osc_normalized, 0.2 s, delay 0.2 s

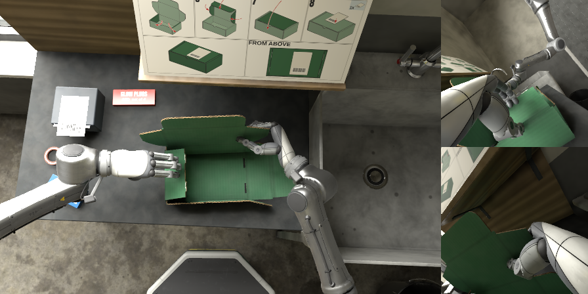R 610 -85 126, 15 94 -29, 99 -16 1, 0, tips 17 40 133, 24 53 135, 4 53 134, -11 54 131. L 513 107 100, 2 -63 -78, -3 78 -63, 41, tips 14 -21 134, 25 -77 135, 6 -80 135, -11 -76 131. Base. Camera 381 -25 1079, 20 0 -98, 1 -100 1

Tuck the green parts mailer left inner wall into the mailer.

[0.001, 0.003, -0.004, 0.000, 0.000, 0.000, 1.00, 0.000, 0.000, 0.000, 0.000, 0.000, 0.000, 0.000, 0.000, 0.000, 0.000, 0.000, 0.000, -0.002, -0.013, -0.043, 0.167, 0.008, 0.002, 0.23, -0.005, 0.006, 0.000, 0.000, 0.000, 0.000, 0.000, 0.000, 0.000, 0.000, 0.000, 0.000, 0.000, 0.000, 0.000]
